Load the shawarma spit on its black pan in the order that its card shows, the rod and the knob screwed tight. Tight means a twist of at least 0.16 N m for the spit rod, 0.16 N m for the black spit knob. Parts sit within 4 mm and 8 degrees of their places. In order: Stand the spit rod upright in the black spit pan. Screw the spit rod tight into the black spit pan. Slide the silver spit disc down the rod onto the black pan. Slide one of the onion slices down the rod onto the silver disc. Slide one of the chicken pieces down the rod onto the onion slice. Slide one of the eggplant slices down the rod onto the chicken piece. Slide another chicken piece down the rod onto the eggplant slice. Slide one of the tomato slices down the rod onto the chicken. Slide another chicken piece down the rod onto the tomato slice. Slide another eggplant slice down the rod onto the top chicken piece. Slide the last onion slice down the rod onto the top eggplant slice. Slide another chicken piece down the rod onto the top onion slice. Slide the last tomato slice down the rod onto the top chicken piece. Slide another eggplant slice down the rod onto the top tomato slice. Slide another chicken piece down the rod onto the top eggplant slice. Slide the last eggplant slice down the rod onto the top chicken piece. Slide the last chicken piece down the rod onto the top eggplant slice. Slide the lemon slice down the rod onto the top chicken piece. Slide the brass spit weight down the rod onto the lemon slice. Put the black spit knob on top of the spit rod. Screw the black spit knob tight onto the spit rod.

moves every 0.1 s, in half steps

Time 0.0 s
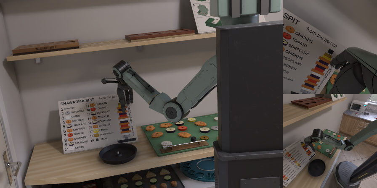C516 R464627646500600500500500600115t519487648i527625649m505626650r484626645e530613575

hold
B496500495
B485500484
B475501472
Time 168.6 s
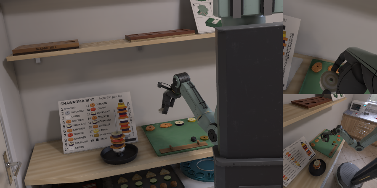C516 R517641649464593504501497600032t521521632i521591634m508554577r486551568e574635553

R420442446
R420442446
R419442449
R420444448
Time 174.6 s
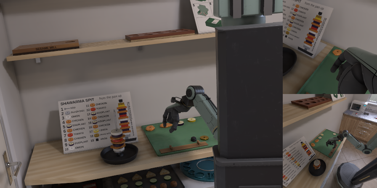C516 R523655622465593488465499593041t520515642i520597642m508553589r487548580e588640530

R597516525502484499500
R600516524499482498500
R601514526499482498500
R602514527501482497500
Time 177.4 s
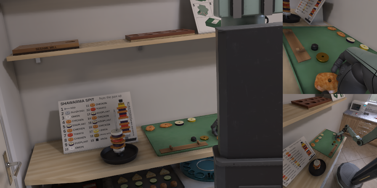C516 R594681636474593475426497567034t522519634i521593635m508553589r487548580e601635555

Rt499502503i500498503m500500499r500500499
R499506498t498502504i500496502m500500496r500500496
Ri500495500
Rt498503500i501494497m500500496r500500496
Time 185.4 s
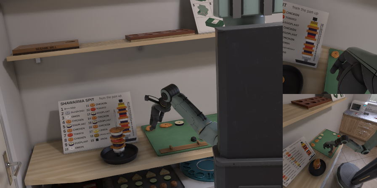C516 R502649618463593500499500600034t520519640i520593642m508552587r487548578e581639535

R604516527t500503499i500497498m500500497r500501497
R602516527502502499500t500498498i500502498m500500501r500500501
R602516527t500499500i500501500r500500501
R602514527t500497499i500503499
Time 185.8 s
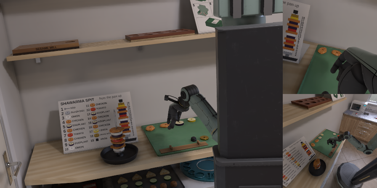C516 R525652624463593501500499600035t520519639i520594640m508553588r487548579e589640527

R602514527r500500501
R602516527t500499499i500501499
R603516529501502497500
R604518527
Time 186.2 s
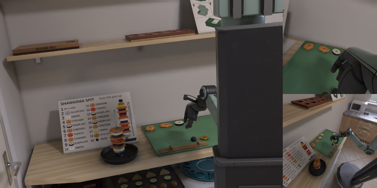C516 R549655630463593501500499600037t520517638i520595639m508553589r487548580e590640523

R602516527
R602516527
R602516527501500497500
R603516529
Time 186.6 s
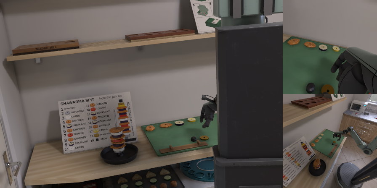C516 R572659636463593502500498600037t520517638i520595639m508553589r487548580e589640526

R605516529
R604514527
R602514527
R602516527502502499500
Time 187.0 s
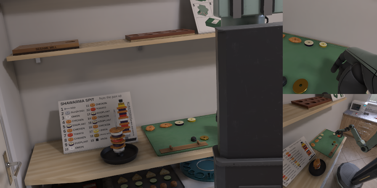C516 R595662643464593502500498600037t520517638i520595639m508553589r487548580e593640535

R602516527
R597520525
R587522523
R565520517
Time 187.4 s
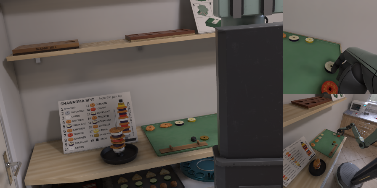C516 R616667649463593503500497600037t520517638i520595639m508553589r487548580e600638545

R539514510
R517508504
hold
hold
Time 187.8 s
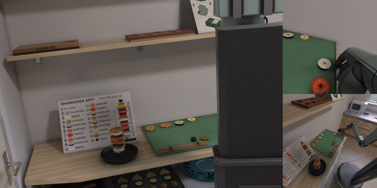C516 R622669650463593503500497600037t520517638i520595639m508553589r487548580e603637547

R492512501
R488528503
R484540502
R481546501
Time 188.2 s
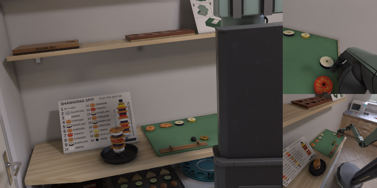C516 R619674650464593503500497600037t520517638i520595639m508553589r487548580e601637546

R483542501
R487532501t501501497i501499497
R494520500t502505492i502495492
R496514500t502505492i502496492
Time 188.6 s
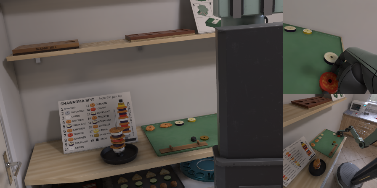C516 R617681651464593502500498600036t521518636i521594637m508553589r487548580e600638544

R496514502t501505494i501496494
R498510501t499500503i499499502r500500499
Rt498502504i499496503m500500496r500500497
Ri500496503r500500496
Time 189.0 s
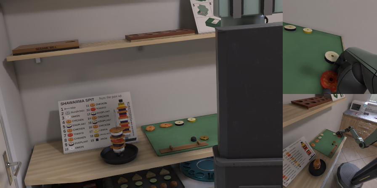C516 R616682651464593503501497600030t523523631i521592634m508553588r487548579e600638544

Rt498502500i501494498m500500496
Rt498502499m500500496r500500497
R498508501m500500496r500500497
R500494500t498503500i501497499m500500496r500500497
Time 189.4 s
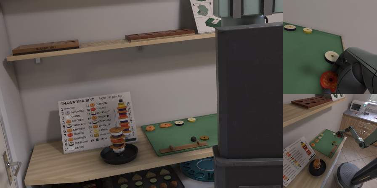C516 R616683651464593502501498600029t522522631i522589633m508553582r487549574e600638544

R502476499i500497499m500500496r500501497
R494452496r500501497
R480434493m500501497r500501497
R451436486
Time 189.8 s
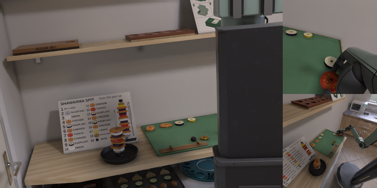C516 R614673650464593503501497600029t520523631i522589632m508553578r487550571e599638544

R424448479t501503499r500501498
R410458476
R407460478
R406460476
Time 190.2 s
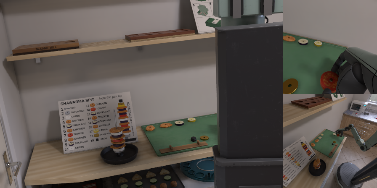C516 R596663645465593503501497600029t521523631i522589632m508554577r487551569e593639536

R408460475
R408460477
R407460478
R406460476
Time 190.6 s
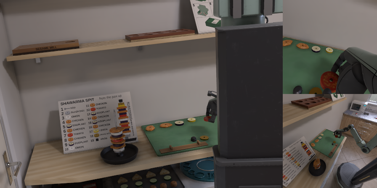C516 R575654639465593503501497600029t521523631i522589632m508554577r487551569e590640531

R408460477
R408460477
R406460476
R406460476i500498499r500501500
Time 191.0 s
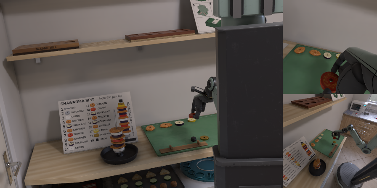C516 R554645634465593503501497600027t521524631i522588632m508554577r487551569e589640530

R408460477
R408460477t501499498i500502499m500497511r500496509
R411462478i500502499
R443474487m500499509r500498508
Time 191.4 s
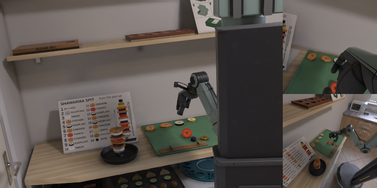C516 R534636629464593503501497600026t522525629i522588631m508551586r487547575e585639536

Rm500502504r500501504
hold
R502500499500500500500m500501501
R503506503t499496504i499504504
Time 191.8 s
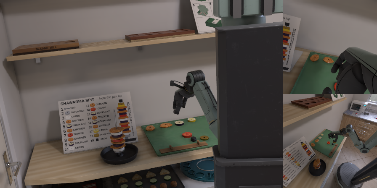C516 R531635628464593503501497600027t522524629i522588631m508553590r487548579e584639537

R509516511t496494509i498507509
R521534524t497495508
R531554535t497497504
R539566542t499499501
